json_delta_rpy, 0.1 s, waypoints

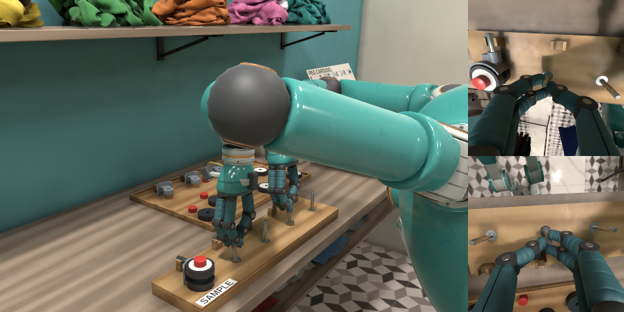R 388 53 70, -19 15 -97, 19 98 12, 0, tips 0 -6 145, 12 10 147, -12 4 145. L 411 254 71, -4 13 -99, -18 -98 -12, 0, tips 0 7 145, 12 -10 147, -12 -3 145. Base. Camera 61 909 468, 45 -84 -30, -88 -48 1

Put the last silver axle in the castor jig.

{"right": {"position": {"x": -6.6, "y": 0.1, "z": -2.2}, "rotation": {"roll": -1.1, "pitch": -6.0, "yaw": 0.0}, "thumb": {"thumb_x": 0.0, "thumb_y": 6.1, "thumb_z": -3.0}, "index": {"index_x": 0.0, "index_y": -10.9, "index_z": -4.9}, "middle": {"middle_x": 0.0, "middle_y": -1.3, "middle_z": -0.3}}, "left": {"position": {"x": -6.3, "y": 0.5, "z": -2.7}, "rotation": {"roll": -1.1, "pitch": -6.4, "yaw": 0.0}, "thumb": {"thumb_x": 0.0, "thumb_y": -6.0, "thumb_z": -3.0}, "index": {"index_x": 0.0, "index_y": 11.0, "index_z": -5.0}, "middle": {"middle_x": 0.0, "middle_y": 1.7, "middle_z": -0.7}}, "base": {"forward": -0.1, "left": 0.1, "turn_left": 0.0}}
